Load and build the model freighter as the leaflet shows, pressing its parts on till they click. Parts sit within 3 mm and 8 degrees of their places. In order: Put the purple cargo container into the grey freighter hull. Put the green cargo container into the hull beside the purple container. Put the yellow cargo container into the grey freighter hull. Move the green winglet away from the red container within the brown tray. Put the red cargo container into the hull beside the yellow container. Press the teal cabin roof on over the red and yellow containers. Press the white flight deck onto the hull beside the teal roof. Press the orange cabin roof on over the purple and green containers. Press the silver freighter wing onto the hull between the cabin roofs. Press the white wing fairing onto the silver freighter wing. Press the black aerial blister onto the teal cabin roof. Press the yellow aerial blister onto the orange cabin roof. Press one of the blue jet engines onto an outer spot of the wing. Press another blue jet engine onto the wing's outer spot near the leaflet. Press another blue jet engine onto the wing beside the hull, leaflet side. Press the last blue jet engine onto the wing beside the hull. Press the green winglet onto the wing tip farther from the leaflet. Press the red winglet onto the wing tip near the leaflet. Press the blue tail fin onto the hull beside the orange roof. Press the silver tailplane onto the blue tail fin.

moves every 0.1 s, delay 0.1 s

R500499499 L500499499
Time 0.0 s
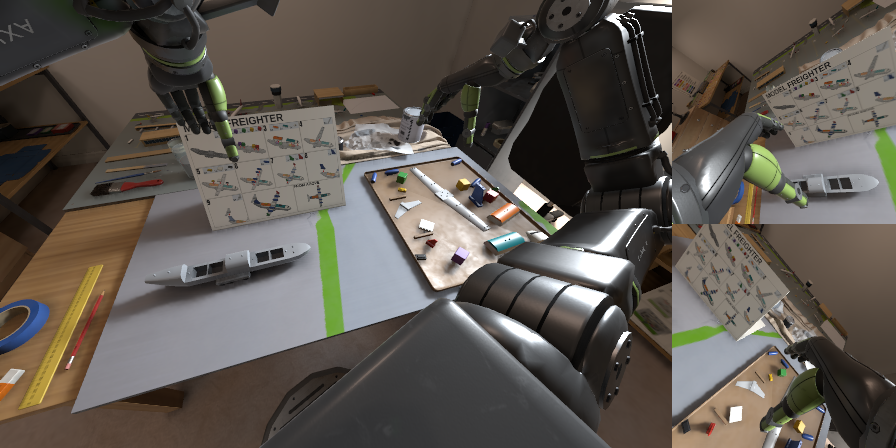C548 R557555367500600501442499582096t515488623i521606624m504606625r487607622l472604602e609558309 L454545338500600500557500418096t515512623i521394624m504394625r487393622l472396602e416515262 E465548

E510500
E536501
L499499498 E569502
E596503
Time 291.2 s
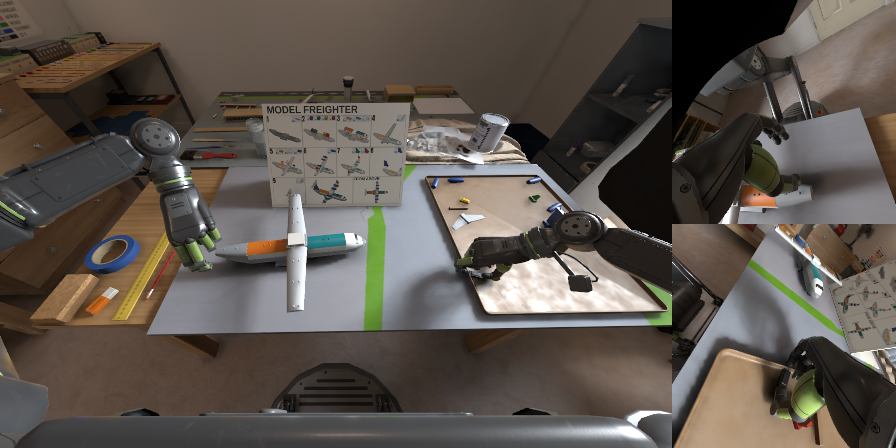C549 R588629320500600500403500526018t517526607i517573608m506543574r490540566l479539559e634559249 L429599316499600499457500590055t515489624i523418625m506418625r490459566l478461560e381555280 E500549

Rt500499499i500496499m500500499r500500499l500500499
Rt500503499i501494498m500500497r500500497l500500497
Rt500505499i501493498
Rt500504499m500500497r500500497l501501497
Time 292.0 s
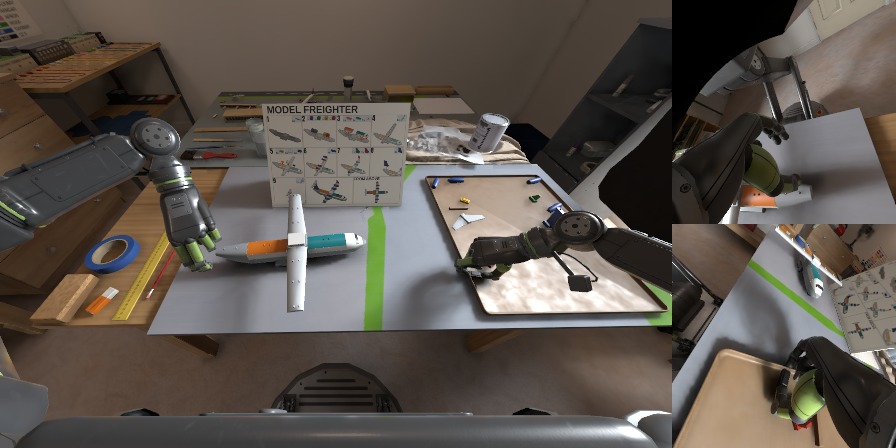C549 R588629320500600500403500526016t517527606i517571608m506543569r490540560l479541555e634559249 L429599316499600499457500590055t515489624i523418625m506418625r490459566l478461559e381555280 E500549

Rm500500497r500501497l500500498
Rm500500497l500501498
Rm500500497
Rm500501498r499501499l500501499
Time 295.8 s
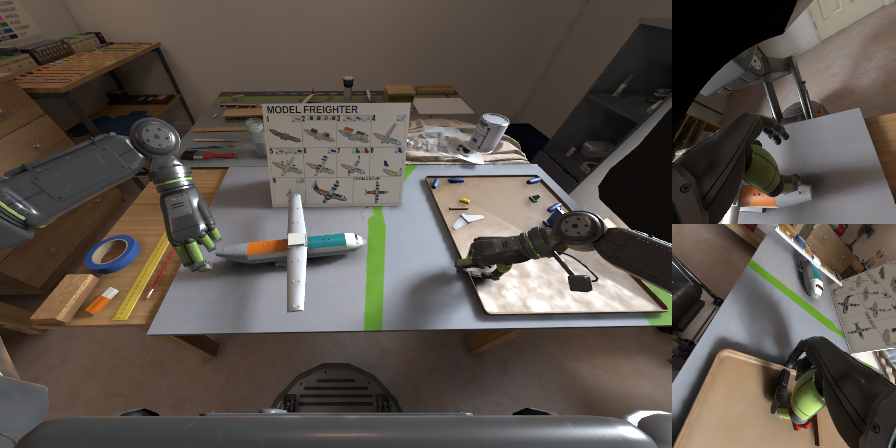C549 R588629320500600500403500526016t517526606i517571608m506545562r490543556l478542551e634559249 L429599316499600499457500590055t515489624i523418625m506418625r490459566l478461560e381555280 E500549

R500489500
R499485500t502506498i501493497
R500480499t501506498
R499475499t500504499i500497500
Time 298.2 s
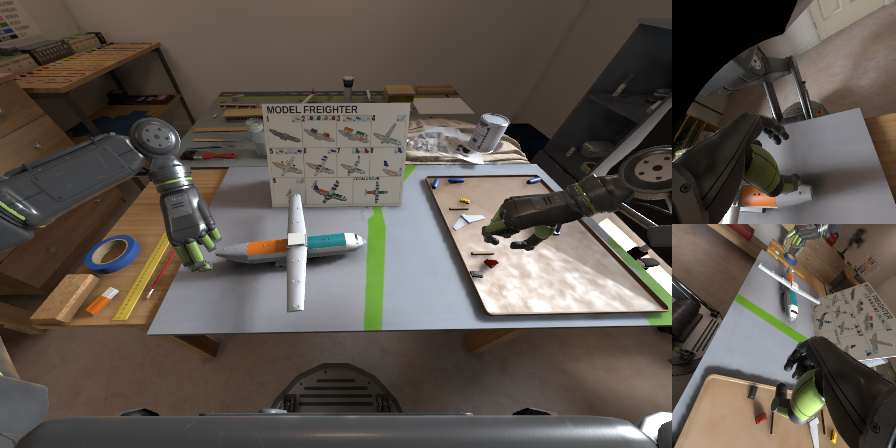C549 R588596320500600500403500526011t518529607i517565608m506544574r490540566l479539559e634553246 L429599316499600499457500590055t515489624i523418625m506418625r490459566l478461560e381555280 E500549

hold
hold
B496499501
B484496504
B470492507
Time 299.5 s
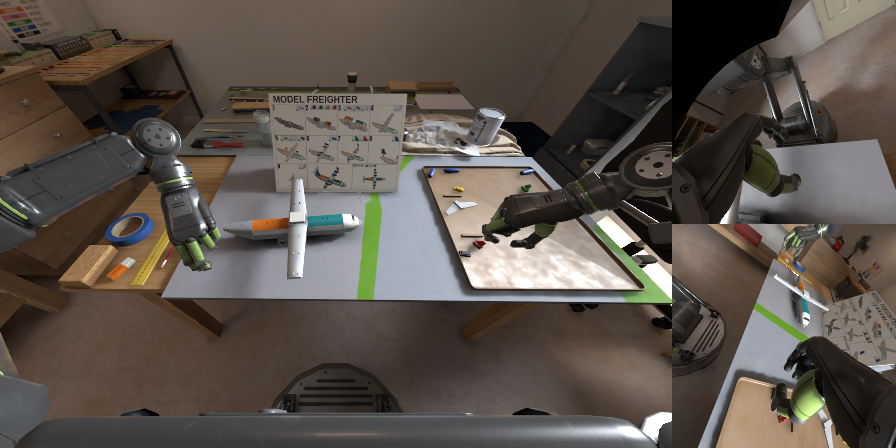C550 R588596320500600500403500526011t518529607i517565608m506544574r490540566l479539559e634553246 L429600316499600499457501590055t515489624i523418625m506418625r490459566l478461560e381555279 E500549

hold
hold
hold
R501499506500505500500
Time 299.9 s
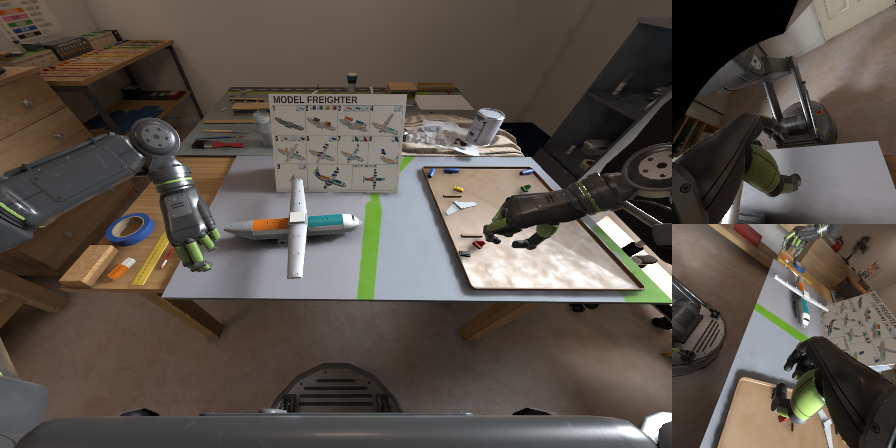C549 R588595320500600500403500526011t518529607i517565608m506544574r490540566l479539559e634553246 L429599316499600499457500590055t515489624i523418625m506418625r490459566l478461560e380555280 E500549

R502499511500512500500
R504499517500519500500
R505499523500525500500
R505499525500530499500
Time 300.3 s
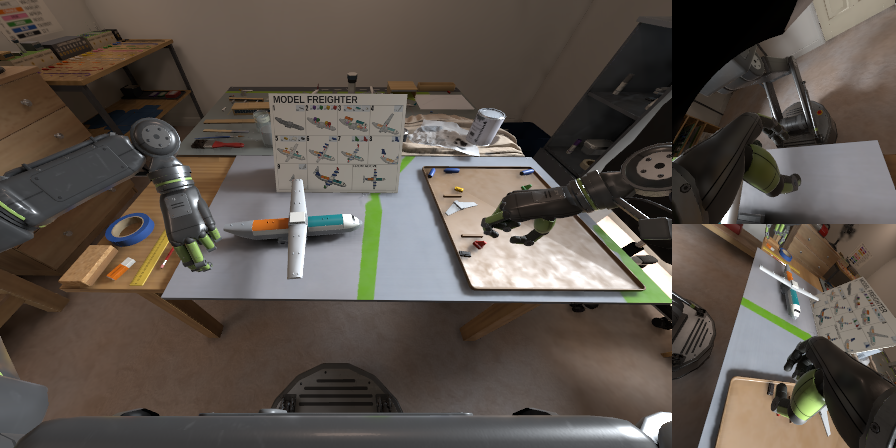C549 R589595325500600500409500542011t518529607i517565608m506544574r490540566l479539559e634553247 L429599316499600499457500590055t515489624i523418625m506418625r490459566l478461560e381555280 E500549

R504499525500533499500
R503499522501534499500
R502499517501534499500
R499499510501534499500
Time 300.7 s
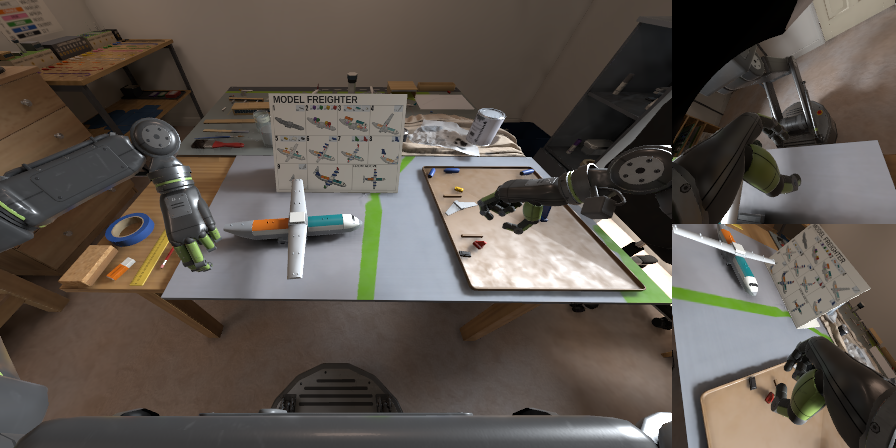C549 R591596335500600499439500579011t518529607i517565608m506544574r490540566l479539559e634554248 L429599316499600499457500590055t515489624i523418625m506418625r490459566l478461560e381555280 E500549

R496499504501534500500
R494503497500533500500
R493509492500531499500
R494520492500525499500
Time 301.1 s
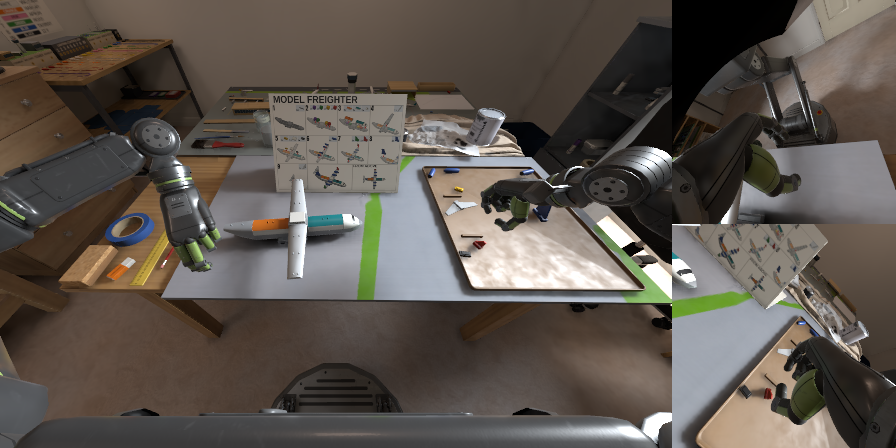C549 R590596338500600500486500599011t518529607i517565608m506544574r490540566l479539559e634554249 L429599316499600499457500590055t515489624i523418625m506418625r490459566l478461560e381555280 E500549

R495529494500518500500
R497532496500510500500
R499530498500504500500
R500525498
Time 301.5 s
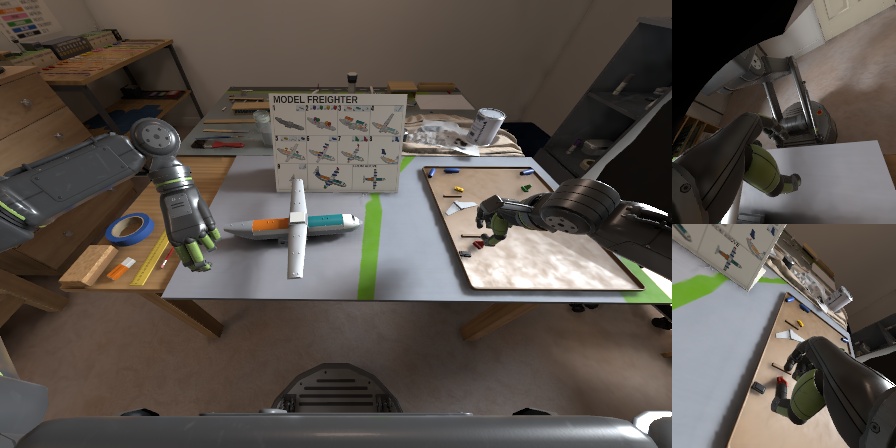C549 R588608336500600500514500599011t518529607i517565608m506544574r490540566l479539559e633557251 L429599316499600499457500590055t515489624i523418625m506418625r490459566l478461560e381555280 E500549

R500519498
R500510499
hold
hold
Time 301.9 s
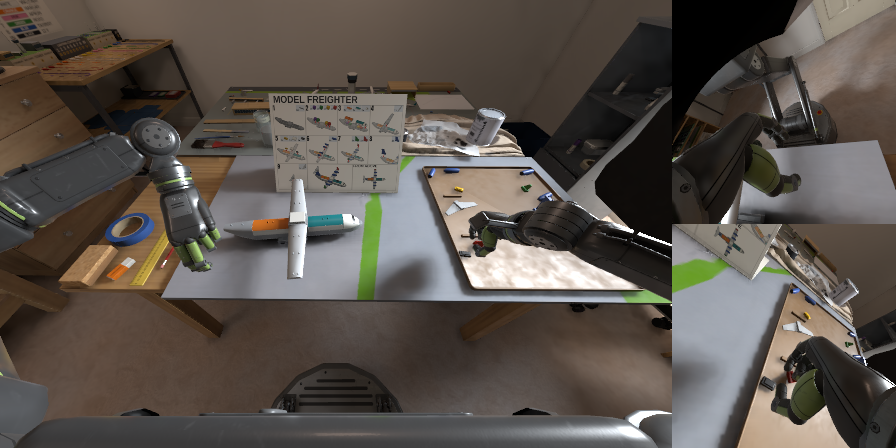C549 R588617335500600500515500599011t518529607i517565608m506544574r490540566l479539559e633559251 L429599316499600499457500590055t515489624i523418625m506418625r490459566l478461560e381555280 E500549

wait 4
R499506499500501500500
R499514499
R498520498
R498521498
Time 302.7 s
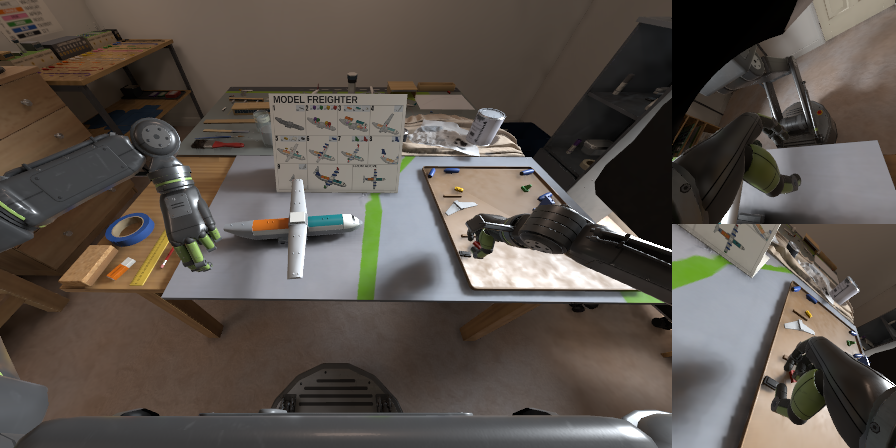C549 R588620335500600499516501599011t518529607i517565608m506544574r490540566l479539559e633560252 L429599316499600499457500590055t515489624i523418625m506418625r490459566l478461560e381555280 E500549

R499518498
R500512499
R500506499
hold
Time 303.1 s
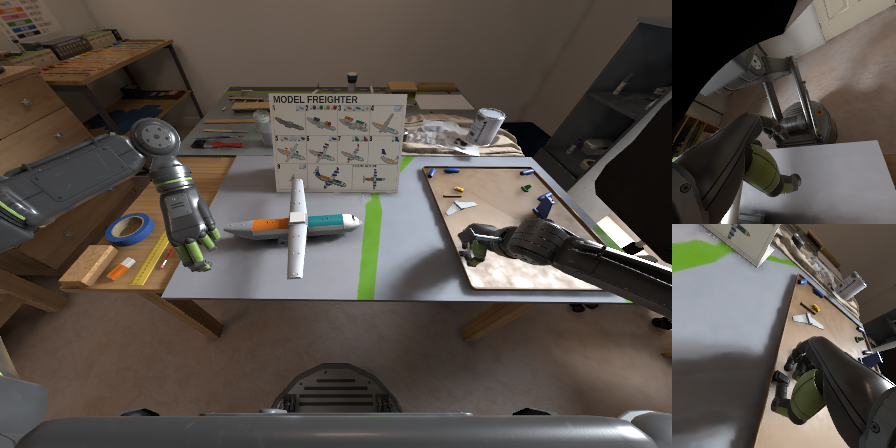C549 R588628335500600499516501599011t518529607i517565608m506544574r490540566l479539559e632563253 L429599316499600499457500590055t515489624i523418625m506418625r490459566l478461560e381555280 E500549

hold
Rt500505500i501495500
hold
Ri501494500
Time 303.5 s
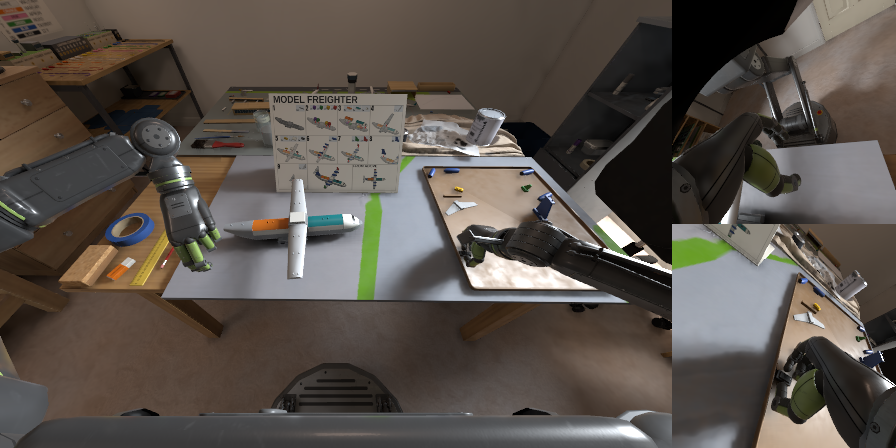C549 R588628335500600499516501599007t518531607i518563608m506544574r490540566l479539559e632563253 L429599316499600499457500590055t515489624i523418625m506418625r490459566l478461560e381555280 E500549

Rt500502500i500494500
Ri500494500
R500499500t500498499i500499498
Rt500501498i501497497m500500498r500500499l500500499
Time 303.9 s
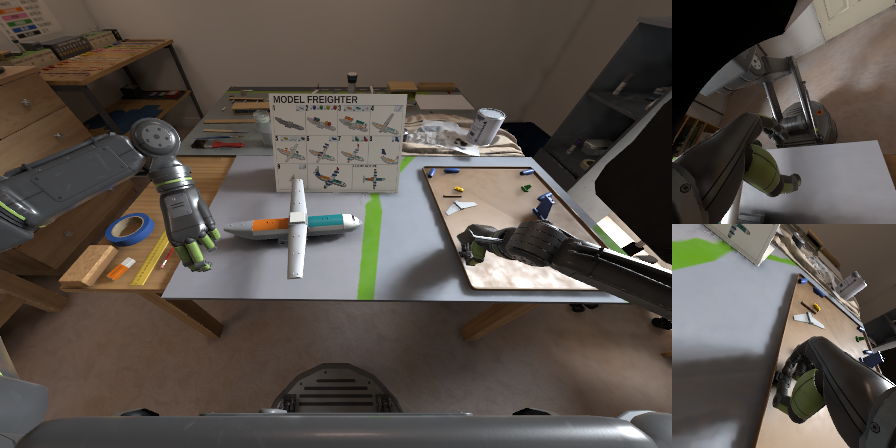C549 R588628335500600500516500599003t518533607i518558609m506544574r490540566l479539559e632563253 L429599316499600499457500590055t515489624i523418625m506418625r490459566l478461560e381555280 E500549

Rm500500497r500500497l500500497
R500498499t501504498i501497499m500500497
R500495499t501504498i501495498m500500497r500500497l501501497
R500492500t500505498m500500497r500500497
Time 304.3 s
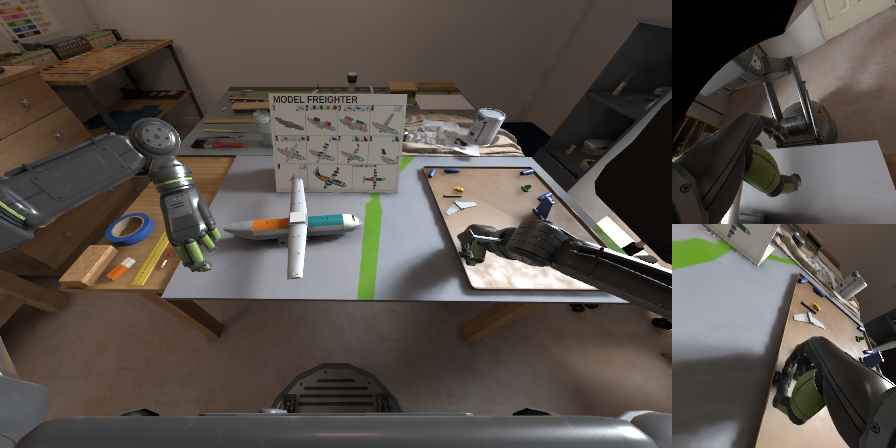C549 R588628335500600499516501599003t518533606i519558608m506544571r490540563l478539557e632563253 L429599316499600499457500590055t515489624i523418625m506418625r490459566l478461560e381555280 E500549

R500488500t500506498i501493497m500500497l501501498
R500484500t500506497m500500497r500500497l500500498
R500477500
R499473499m500500497r500501497l500500498
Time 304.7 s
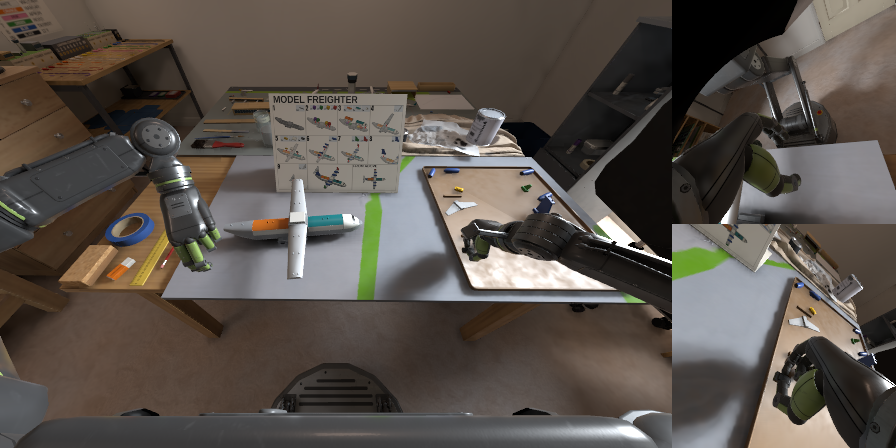C549 R588622335500600500515500599003t518533607i519558608m506544567r490540560l479540554e633561252 L429599316499600499457500590055t515489624i523418625m506418625r490459566l478461560e381555280 E500549

R499476499
R500483499i501493496m500500497l500501498
R500490500
Rm500501498r500501499l500501499
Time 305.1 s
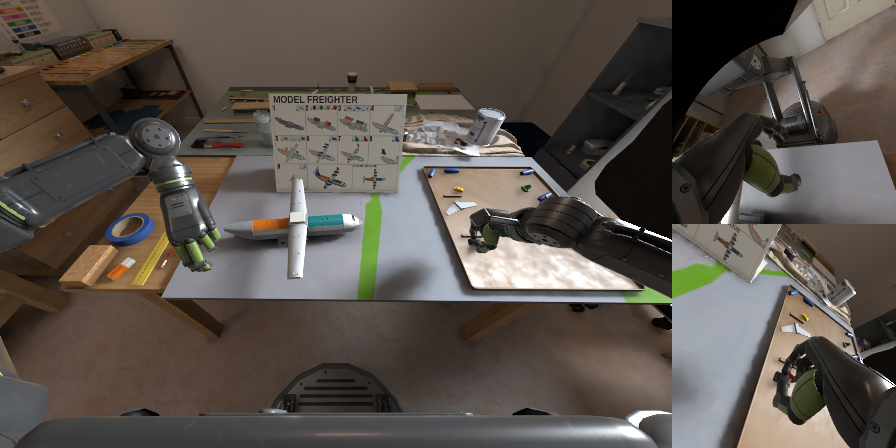C549 R588613335500600500516500599003t518533607i519558608m507544564r490541557l478541552e633559251 L429599316499600499457500590055t515489624i523418625m506418625r490459566l478461560e381555280 E500549

hold
hold
Rr499501499l500501500
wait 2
R500489499
R499478499
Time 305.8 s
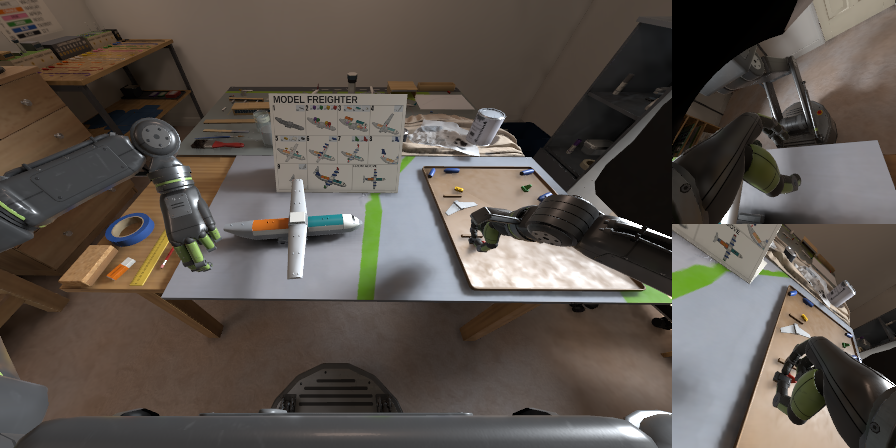C549 R588613335500600499516501599003t518533607i519558608m506545563r490542556l478542551e633559252 L429599316499600499457500590055t515489624i523418625m506418625r490459566l478461560e381555280 E500549

R494466501e500494505
R485461503500499500500e497496515
R467469507500498500500e492504531
R451482511500497500500
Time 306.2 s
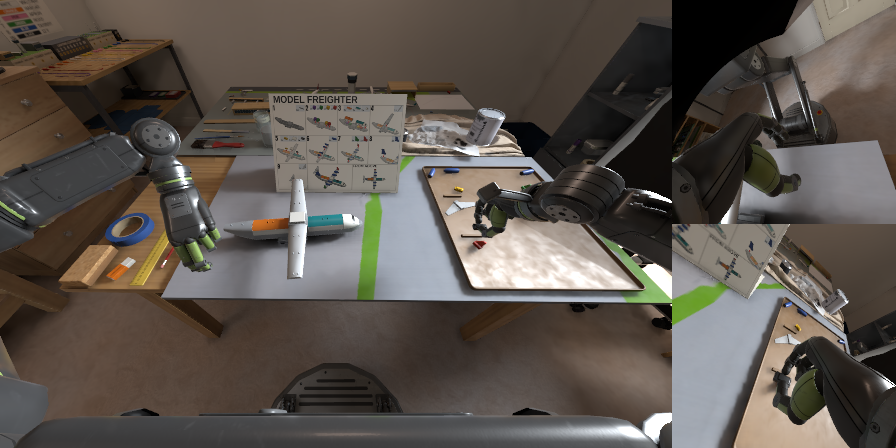C549 R583598336500600500515500599003t518533607i519558608m506545563r489542556l478542551e633557254 L429599316499600499457500590055t515489624i523418625m506418625r490459566l478461560e381555280 E500549

R442491514500496499500
R440497514499496500500
R439499513500497500500
R439499513500497500500e461508551
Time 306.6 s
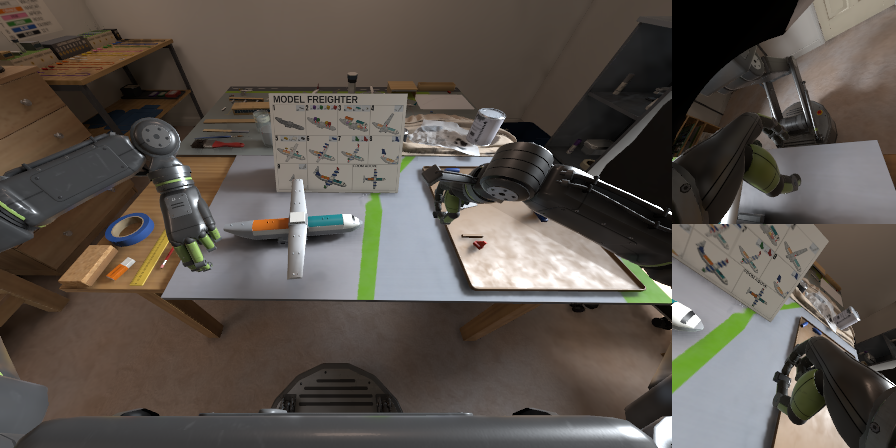C549 R558595342500600499509501600003t518533607i519558608m506545563r489542556l478542551e623563277 L429599316499600499457500590055t515489624i523418625m506418625r490459566l478461560e381555280 E500549

R439499513500496500500
R440499512500496500500
R439499512500496500500
R440499513500496501500
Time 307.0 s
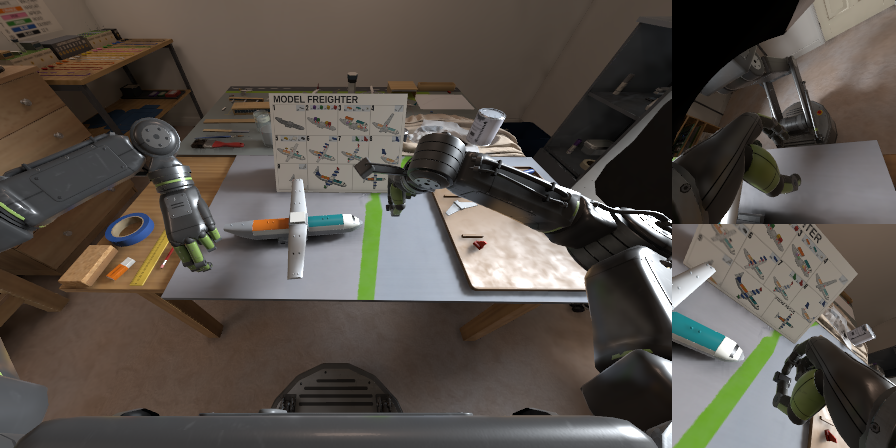C549 R531595347500600498504502600003t518533607i519558608m506545563r490542556l478542551e604566297 L429599316499600499457500590055t515489624i523418625m506418625r490459566l478461560e381555280 E500549

R440499513500496501500e450497527
R441501513501496500500
R447507511501497500500
R456515509500497501500
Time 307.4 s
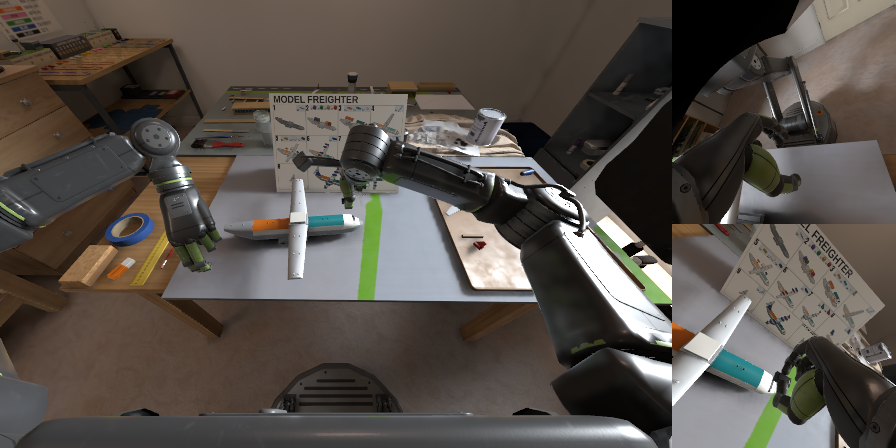C549 R505596353501600498498502600003t518533607i519558608m506545563r490542556l478542551e581566310 L429599316499600499457500590055t515489624i523418625m506418625r490459566l478461560e381555280 E500549

R472523506
R488529502
R498527500
R501520500
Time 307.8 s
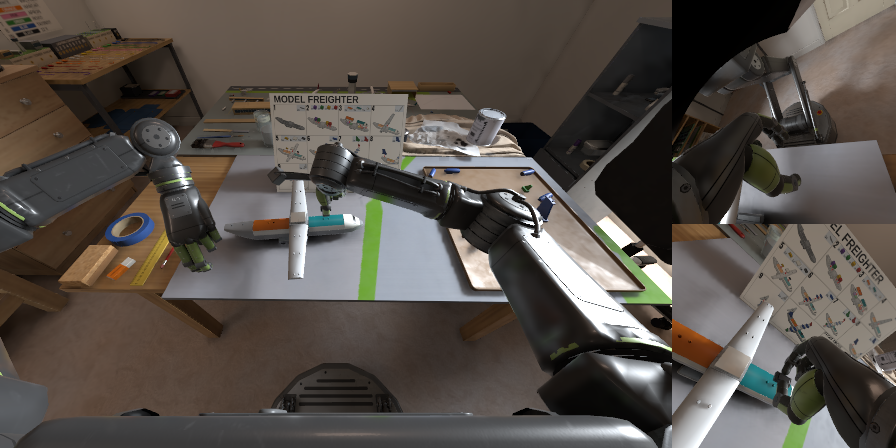C549 R494607356500600498496502600003t518533607i519558608m506545563r490542556l478542551e569570312 L430599316499600499457500590055t515489624i523418625m506418625r490459566l478461560e381555280 E500549

R502511499e502503499
hold
hold
hold
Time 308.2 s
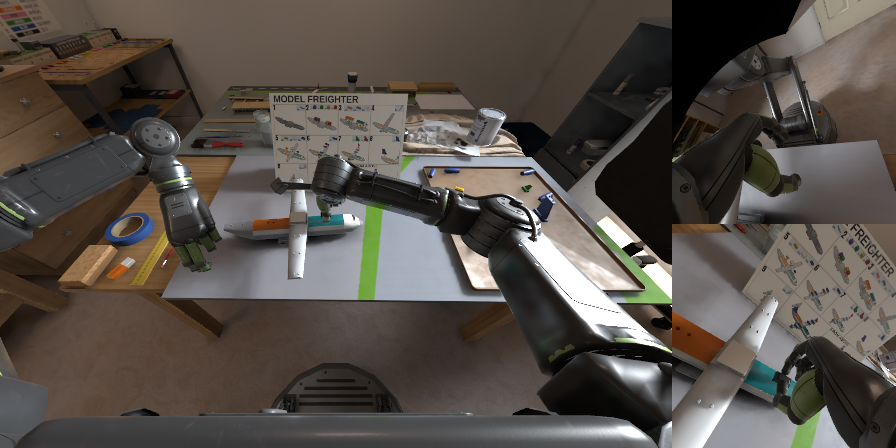C549 R494611356500600498496502600003t518533607i519558608m506545563r490542556l478542551e569573311 L429599316499600499457500590055t515489624i523418625m506418625r490459566l478461560e381555280 E500549

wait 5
R502499499
hold
hold
hold
R499500497
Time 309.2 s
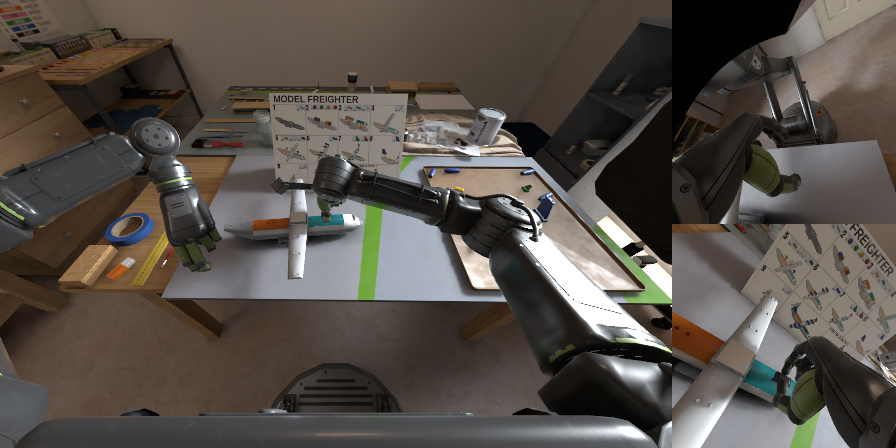C549 R494611356500600498496502600003t518533607i519558608m506545563r489542556l478542551e569573311 L429599316499600499457500590055t515489624i523418625m506418625r490459566l478461560e381555280 E500549

R497501495
hold
R500499498
hold
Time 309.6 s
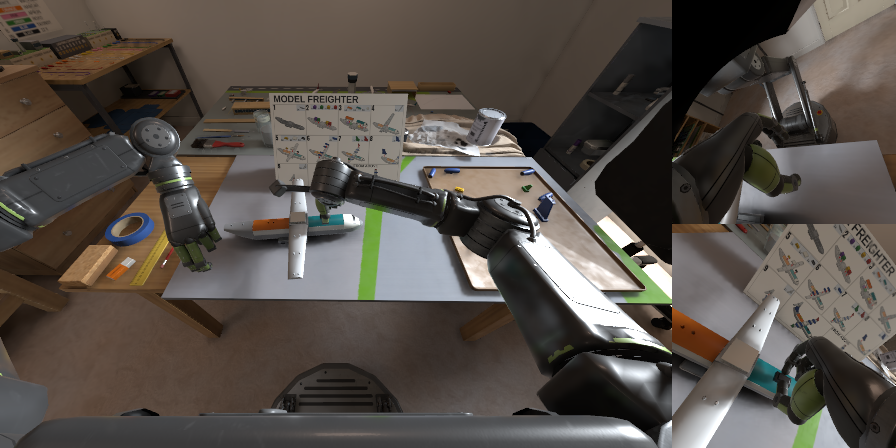C549 R493612354500600498496502600003t518533607i519558608m506545563r489542556l478542551e569573311 L429599316499600499457500590055t515489624i523418625m506418625r490459566l478461560e381555280 E500549

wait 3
R500500500500500501500
R501501500
R502502500
R502502500
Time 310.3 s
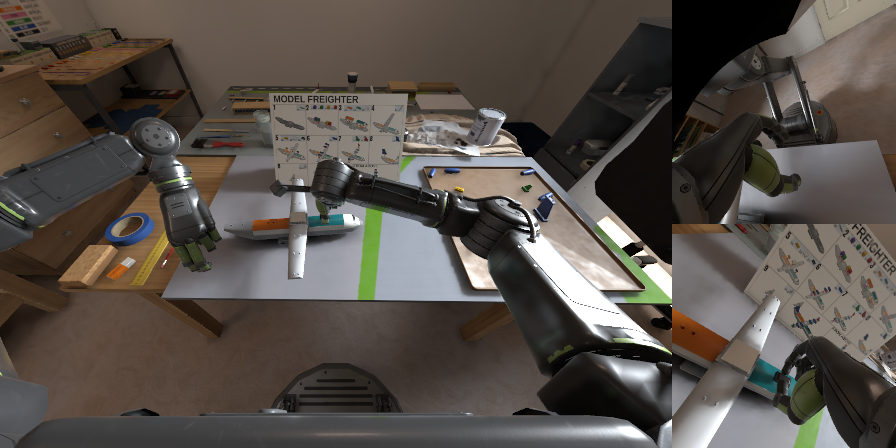C549 R493612355499600498496502600003t518533607i519558608m506545563r489542556l478542551e569573311 L429599316499600499457500590055t515489624i523418625m506418625r490459566l478461560e381555280 E500549

R502502501
R502502501
R502501500
R502501500
